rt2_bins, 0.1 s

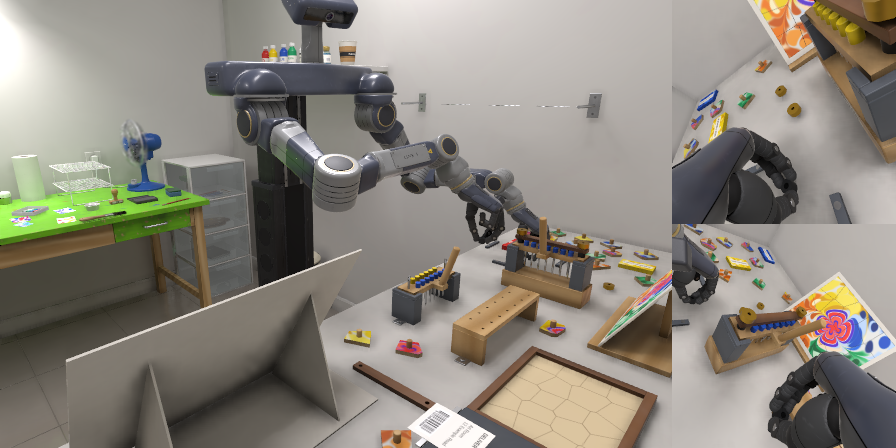R 502 122 163, 0 0 -100, 85 52 0, 6, tips 15 34 125, 23 52 125, 6 59 125, -10 41 59, -22 40 53. L 520 411 38, 0 0 -100, -99 -17 0, 8, tips 16 -37 123, 24 -60 125, 6 -61 125, -10 -43 56, -22 -42 51. Base. Camera 958 -848 509, -67 68 -29, 71 70 -1

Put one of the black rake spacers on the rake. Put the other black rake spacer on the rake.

0 124 117 138 128 128 116 255 127 129 128 128 128 128 128 128 128 128 128 128 128 128 128 127 125 144 128 128 128 255 128 128 128 128 128 128 128 128 128 128 128 128 128 128 128 128 128 128
